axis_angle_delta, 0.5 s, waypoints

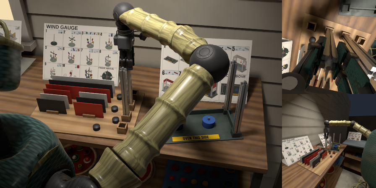R 751 26 258, 0 0 -100, -96 -27 0, 23. Base. Camera -322 -611 1040, 70 38 -61, 45 -89 -3

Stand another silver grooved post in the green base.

position: -0.2 -2.9 6.1; rotation: 0.06 -0.01 1.00 3.7; gripper: 0.0
base: 0.0 0.0 0.0
